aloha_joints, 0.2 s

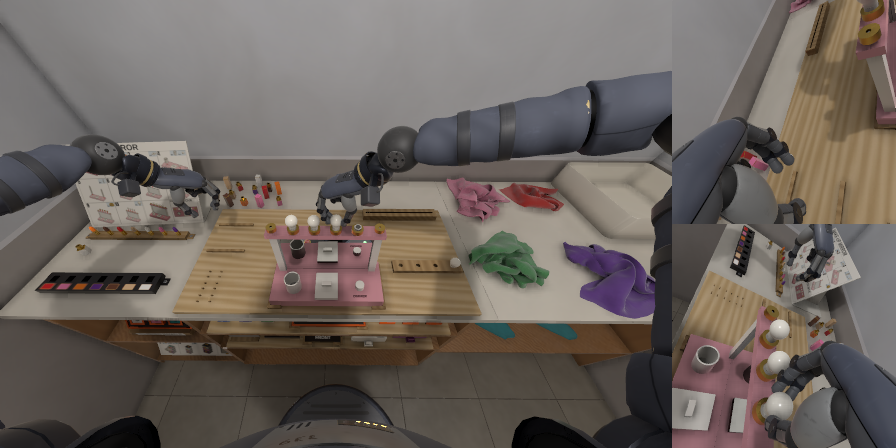R joints 118 28 -121 107 110 -30 -1, 491 -1 1069, 1 0 -100, 37 93 1, 21, tips 16 29 124, 24 65 125, 6 66 125, -10 41 57, -22 41 51. L joints 107 67 -116 88 122 -50 -43, 563 357 1034, 1 0 -100, -64 77 0, 35, tips 16 -22 124, 23 -72 125, 6 -72 125, -10 -40 66, -21 -39 59. Torso joints 745. Base. Head 0 48. Camera 128 0 1455, 67 0 -74, 0 -100 0
[1.871, 1.176, -2.028, 1.528, 2.122, -0.872, -0.752, 0.37, 0.016, -0.022, 0.124, 0.023, -0.072, 0.125, 0.006, -0.072, 0.125, -0.010, -0.040, 0.066, -0.021, -0.039, 0.059, 2.051, 0.491, -2.118, 1.861, 1.923, -0.529, -0.019, 0.22, 0.016, 0.029, 0.124, 0.024, 0.065, 0.125, 0.006, 0.066, 0.125, -0.010, 0.041, 0.057, -0.022, 0.041, 0.051, 0.745, 0.000, 0.000, 0.000, 0.001, 0.837]

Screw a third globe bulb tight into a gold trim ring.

[1.869, 1.175, -2.027, 1.526, 2.124, -0.871, -0.754, 0.37, 0.015, -0.022, 0.124, 0.023, -0.072, 0.125, 0.006, -0.071, 0.125, -0.010, -0.040, 0.065, -0.021, -0.039, 0.059, 2.234, 0.370, -2.323, 1.938, 1.687, -0.365, 0.538, 0.06, 0.017, 0.045, 0.119, 0.023, 0.059, 0.123, 0.005, 0.058, 0.123, -0.010, 0.042, 0.056, -0.022, 0.042, 0.051, 0.745, 0.000, 0.000, 0.000, 0.001, 0.837]
